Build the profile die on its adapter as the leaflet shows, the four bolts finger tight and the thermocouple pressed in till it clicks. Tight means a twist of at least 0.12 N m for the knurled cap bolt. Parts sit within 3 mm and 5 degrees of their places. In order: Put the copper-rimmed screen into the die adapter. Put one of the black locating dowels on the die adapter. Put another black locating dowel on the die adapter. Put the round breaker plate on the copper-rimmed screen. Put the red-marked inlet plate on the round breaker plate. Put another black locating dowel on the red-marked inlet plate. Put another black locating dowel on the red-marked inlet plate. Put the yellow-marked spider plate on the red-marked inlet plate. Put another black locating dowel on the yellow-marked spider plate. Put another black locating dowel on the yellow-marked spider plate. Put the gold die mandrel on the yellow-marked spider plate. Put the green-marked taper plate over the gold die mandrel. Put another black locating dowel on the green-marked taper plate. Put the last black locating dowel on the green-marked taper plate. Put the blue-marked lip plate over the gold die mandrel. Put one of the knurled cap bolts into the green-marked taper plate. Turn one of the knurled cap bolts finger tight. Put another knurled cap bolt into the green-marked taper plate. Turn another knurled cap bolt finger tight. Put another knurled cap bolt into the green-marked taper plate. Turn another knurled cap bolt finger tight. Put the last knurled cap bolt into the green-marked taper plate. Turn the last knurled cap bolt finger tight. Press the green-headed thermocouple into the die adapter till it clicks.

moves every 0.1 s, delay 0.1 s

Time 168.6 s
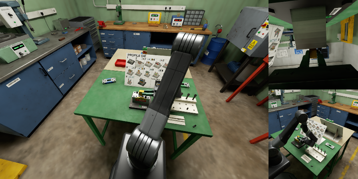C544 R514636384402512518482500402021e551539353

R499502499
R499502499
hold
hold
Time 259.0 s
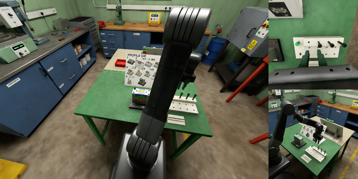C544 R587631387499600499600501496024e536519332

R509526499500491499500
R502519499
R499510499501499499500
hold
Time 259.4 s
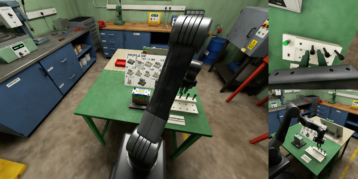C544 R592643387500600499599500512024e541524338

hold
hold
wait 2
R498499499
hold
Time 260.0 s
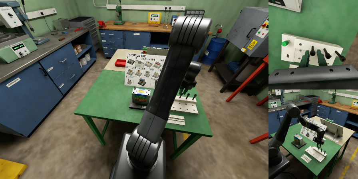C544 R592644387500600500599500513024e542524338

R498499499
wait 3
R499499499500500500476
hold
hold
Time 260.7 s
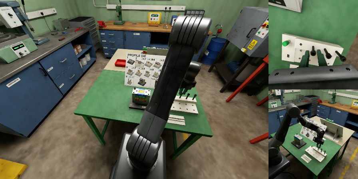C544 R592644387500600500599500513024e541524338

hold
hold
hold
R499493499
R499483499
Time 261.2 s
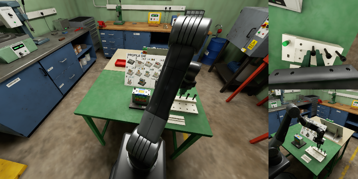C544 R591644387500600500599500513015e541524338

R499468499
R498451499500499500500
R492442500500492500500
R482444502500480500500
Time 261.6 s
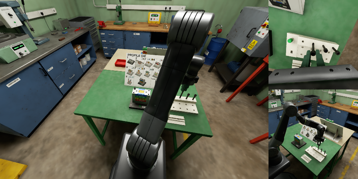C544 R591630386500600500599500513015e537519332

R473454504499470500500
R467468504499463500500
R465480504500460500500
R465488504500460501500
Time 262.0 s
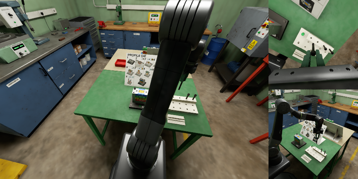C544 R581610388501600499585500553015e528513323

R466493503500460501500
R466495501500460500500
R466496498500460500500
R466496494500460501500
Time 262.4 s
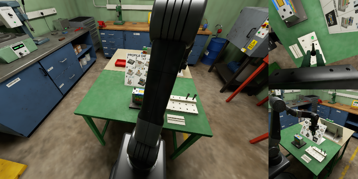C544 R566607390501600500539500592015e521510318

R467496492500460501500
R467495490500460500500
R467495489500460500500
R467496488500460500500
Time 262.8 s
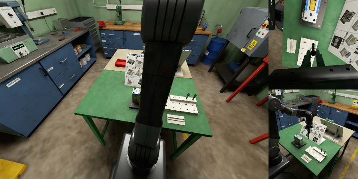C544 R551605387501600500478500598015e515508311

R467497488500460501500
R467496487500460501500
R468496487500460500500
R469496487500461500500
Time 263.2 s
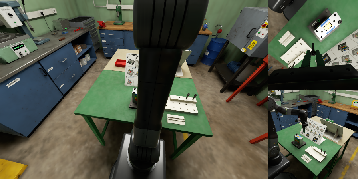C544 R537604382500600501426500567015e511506302

R474499489499468501500
R483505492499478501500
R491507496500488500500
hold
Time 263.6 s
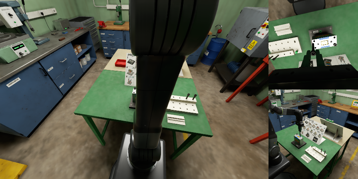C544 R526604377500600500403500525015e509505296

hold
hold
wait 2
R501500500
hold
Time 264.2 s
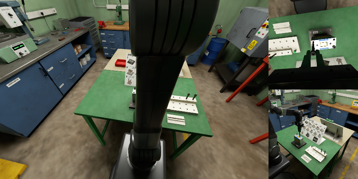C544 R525605377500600501402500521015e509505295

hold
hold
R500507499
R500514499
R500516500501500500500
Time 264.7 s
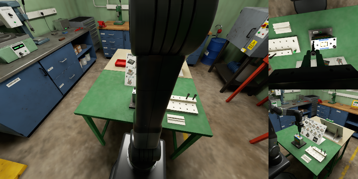C544 R525606377500600501402500521015e509505296

R500514500
R500511499
R500508500
R500505500
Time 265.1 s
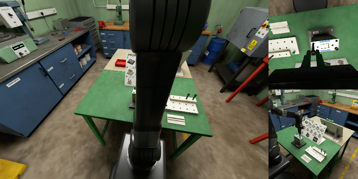C544 R525612377500600501402500521015e509506299

hold
hold
hold
R500508499
R500518499
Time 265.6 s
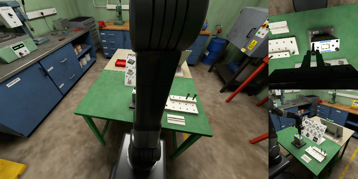C544 R525614377500600501402500521015e509506300

R500524500
R500526500
R500526500
R500524499
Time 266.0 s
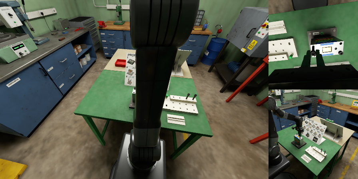C544 R525624377500600501402500522015e509507306

R500518499
R500512499
R500505499
hold
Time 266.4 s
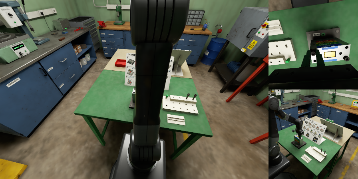C544 R525632377500600501402500522015e509508313

hold
R500501500500523500500
R500501500500546500500
R500501500501554500500
